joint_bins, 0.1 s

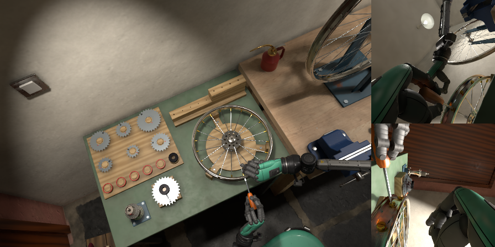R joints 54 48 -75 98 -12 9 14, 553 -23 148, 83 36 -42, -25 92 31, 0, tips 21 44 80, 18 48 124, 6 44 75, -10 40 66, -23 39 60. L joints 19 23 -61 63 23 76 -43, 444 16 56, 90 -38 23, 41 50 -77, 11, tips 15 -32 124, 24 -58 125, 6 -58 125, -10 -43 56, -22 -41 51. Torso joints 332. Base. Camera 387 207 1181, 39 -13 -91, -54 -83 -11

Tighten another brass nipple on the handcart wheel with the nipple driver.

128 128 128 128 128 128 128 0 128 128 128 128 128 128 128 128 128 128 128 128 128 128 128 128 128 128 128 128 128 128 0 128 128 128 128 128 128 128 128 128 128 128 128 128 128 128 128 128 128 128
